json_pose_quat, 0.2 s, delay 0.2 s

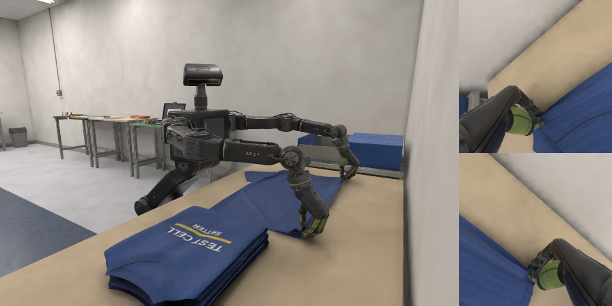R 652 -306 823, -26 0 -97, 97 0 -26, 0, tips 15 37 125, 22 52 126, 4 51 126, -13 47 121, -27 49 109. L 652 313 823, -26 0 -96, -96 0 26, 0, tips 16 -36 125, 22 -52 126, 7 -52 126, -13 -47 122, -28 -49 109. Base. Camera 841 -1020 1202, -53 82 -21, 84 54 0
{"right": {"position": [0.652, -0.306, 0.823], "rotation": [0.094, -0.700, -0.702, 0.091], "gripper": 0.000, "thumb": [0.015, 0.037, 0.125], "index": [0.022, 0.052, 0.126], "middle": [0.004, 0.051, 0.126], "ring": [-0.013, 0.047, 0.121], "little": [-0.027, 0.049, 0.109]}, "left": {"position": [0.652, 0.313, 0.823], "rotation": [0.094, 0.702, -0.700, -0.094], "gripper": 0.000, "thumb": [0.016, -0.036, 0.125], "index": [0.022, -0.052, 0.126], "middle": [0.007, -0.052, 0.126], "ring": [-0.013, -0.047, 0.122], "little": [-0.028, -0.049, 0.109]}, "base": [0.000, 0.000, 0.000]}

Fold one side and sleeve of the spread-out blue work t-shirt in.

{"right": {"position": [0.654, -0.306, 0.824], "gripper": 0.007, "thumb": [0.015, 0.032, 0.123], "index": [0.021, 0.063, 0.126], "middle": [0.004, 0.066, 0.126], "ring": [-0.014, 0.066, 0.122], "little": [-0.029, 0.066, 0.110]}, "left": {"position": [0.654, 0.313, 0.824], "gripper": 0.007, "thumb": [0.016, -0.031, 0.123], "index": [0.021, -0.064, 0.126], "middle": [0.005, -0.065, 0.125], "ring": [-0.013, -0.067, 0.123], "little": [-0.029, -0.068, 0.110]}}
